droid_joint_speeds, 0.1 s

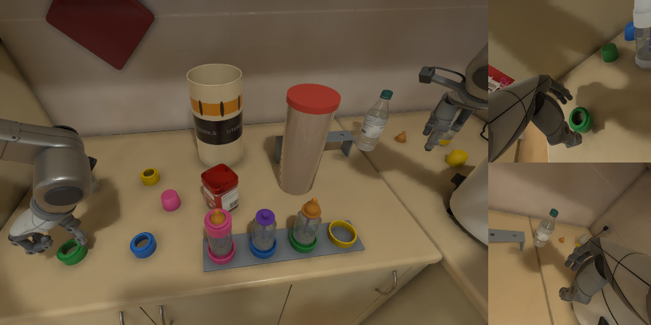R joints 121 104 -117 113 -108 75 -103, 513 -496 224, 0 0 -100, 70 -71 0, 45, tips 14 20 134, 26 81 136, 7 82 135, -11 44 71. L joints 105 67 -124 119 -100 84 -21, 462 353 59, 0 0 -100, 0 -100 0, 71, tips 11 -7 134, 26 -94 135, 7 -94 135, -11 -44 71. Torso joints 740. Base. Head -8 42. Camera 137 -13 545, 73 -10 -67, -14 -99 0

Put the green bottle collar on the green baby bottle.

[0.00, 0.00, 0.00, 0.00, 0.00, 0.00, 0.00, 0.56, 0.000, 0.000, 0.000, 0.000, 0.000, 0.000, 0.000, 0.000, 0.000, 0.000, 0.000, 0.000, -0.17, -0.09, -0.01, -0.06, -0.12, -0.09, 0.10, 0.31, 0.000, 0.000, 0.000, 0.000, 0.000, 0.000, 0.000, 0.000, 0.000, 0.000, 0.000, 0.000, 0.000, 0.000, 0.000, 0.00, 0.00, 0.00]
